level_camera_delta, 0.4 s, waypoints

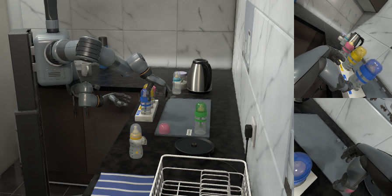R 47 583 1739, -1 100 1, 100 1 10, 69, tips 16 4 123, 27 89 125, 6 89 124, -13 40 66. L -115 640 1850, 95 26 -15, -16 0 -99, 64, tips 17 -6 124, 27 -87 125, 6 -87 125, -13 -40 67. Base. Camera 727, 0 32 95, 100 1 0

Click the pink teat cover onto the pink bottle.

R528567402500493499499t500499500i500501500m500500500r500500499 L500500500500500500499t500500500i500500500m500499500r500500500 B500500500
